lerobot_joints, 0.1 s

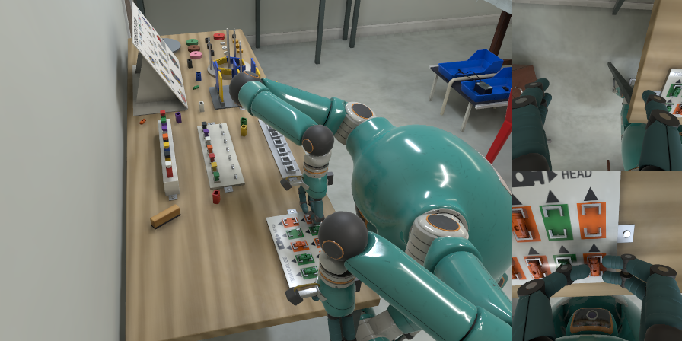R joints 142 48 -70 133 -66 87 27, 298 -20 817, 0 0 -100, 1 -100 0, 14, tips 0 -17 129, 12 15 131, -12 14 131. L joints 135 110 -64 119 -60 112 -44, 388 361 914, -1 0 -100, 0 -100 0, 126, tips 0 75 145, 12 -74 147, -12 -74 147. Torso joints 230. Base. Camera 608 800 1640, -16 -77 -61, -98 20 0
{"right_j1.pos": 141.8, "right_j2.pos": 47.9, "right_j3.pos": -69.6, "right_j4.pos": 133.4, "right_j5.pos": -66.1, "right_j6.pos": 87.4, "right_j7.pos": 26.9, "right_grip.pos": 11, "right_thumb_x.pos": 0.0, "right_thumb_y.pos": -17.1, "right_thumb_z.pos": 129.5, "right_index_x.pos": 11.5, "right_index_y.pos": 14.6, "right_index_z.pos": 130.7, "right_middle_x.pos": -11.5, "right_middle_y.pos": 14.3, "right_middle_z.pos": 130.6, "left_j1.pos": 135.0, "left_j2.pos": 110.2, "left_j3.pos": -64.3, "left_j4.pos": 118.6, "left_j5.pos": -60.4, "left_j6.pos": 111.6, "left_j7.pos": -44.2, "left_grip.pos": 100, "left_thumb_x.pos": 0.0, "left_thumb_y.pos": 75.1, "left_thumb_z.pos": 145.4, "left_index_x.pos": 11.5, "left_index_y.pos": -74.0, "left_index_z.pos": 146.6, "left_middle_x.pos": -11.5, "left_middle_y.pos": -74.0, "left_middle_z.pos": 146.6, "t1.pos": 229.9, "forward.pos": 0.0, "left.pos": 0.0, "turn_left.pos": 0.0}

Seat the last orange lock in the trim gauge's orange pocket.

{"right_j1.pos": 143.0, "right_j2.pos": 49.4, "right_j3.pos": -68.1, "right_j4.pos": 132.3, "right_j5.pos": -63.6, "right_j6.pos": 88.8, "right_j7.pos": 26.6, "right_grip.pos": 16, "right_thumb_x.pos": 0.0, "right_thumb_y.pos": -20.1, "right_thumb_z.pos": 129.5, "right_index_x.pos": 11.5, "right_index_y.pos": 19.1, "right_index_z.pos": 130.7, "right_middle_x.pos": -11.5, "right_middle_y.pos": 18.8, "right_middle_z.pos": 130.6, "left_j1.pos": 135.0, "left_j2.pos": 110.2, "left_j3.pos": -64.3, "left_j4.pos": 118.6, "left_j5.pos": -60.4, "left_j6.pos": 111.6, "left_j7.pos": -44.2, "left_grip.pos": 100, "left_thumb_x.pos": 0.0, "left_thumb_y.pos": 75.1, "left_thumb_z.pos": 145.4, "left_index_x.pos": 11.5, "left_index_y.pos": -74.0, "left_index_z.pos": 146.6, "left_middle_x.pos": -11.5, "left_middle_y.pos": -74.0, "left_middle_z.pos": 146.5, "t1.pos": 230.0, "forward.pos": 0.0, "left.pos": 0.0, "turn_left.pos": 0.0}
